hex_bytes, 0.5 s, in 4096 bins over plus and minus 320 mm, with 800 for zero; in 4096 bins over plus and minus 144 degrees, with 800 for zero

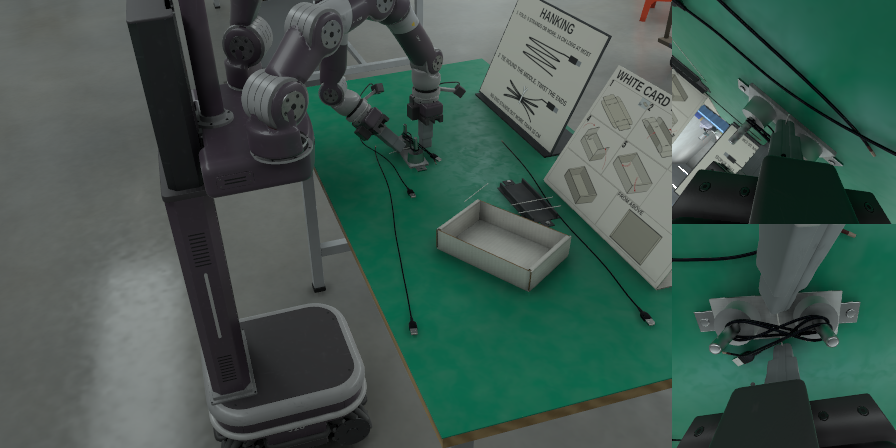R 176 814 1539, -1 100 0, -36 0 93, 0. L 105 809 1518, 71 69 -12, -34 49 81, 0. Base. Camera 838, -4 56 82, 100 7 0

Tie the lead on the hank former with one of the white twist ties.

80F8027B6800800800FFF7EE8017E88147F5672FFF800800800
